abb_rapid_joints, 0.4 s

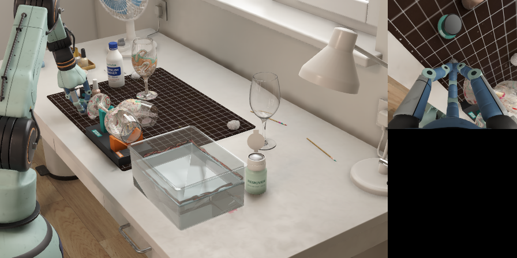R joints -60 45 77 -26 50 135, 325 521 29, 20 -1 -98, 50 -86 11, 0, tips 0 -7 148, 5 3 148, -9 7 149. Torso joints 159. Base. Camera -274 -1229 878, 45 77 -46, 86 -52 -3
MoveAbsJ [-60.0,44.5,77.2,-26.0,49.8,134.8], vmax, fine, tool0;
g_MoveTo 0.0;
Set_thumb [0.0,-6.5,148.2];
Set_index [5.4,3.2,148.3];
Set_middle [-9.0,6.5,149.1];
Set_torso [159.1];
Set_base [0.0,0.0,0.0];

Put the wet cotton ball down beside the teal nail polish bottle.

MoveAbsJ [-59.9,44.1,77.7,-25.6,49.3,134.6], vmax, fine, tool0;
g_MoveTo 45.0;
Set_thumb [0.0,-31.0,146.6];
Set_index [27.5,15.8,146.6];
Set_middle [-27.9,16.2,146.6];
Set_base [-0.1,-0.1,0.0];
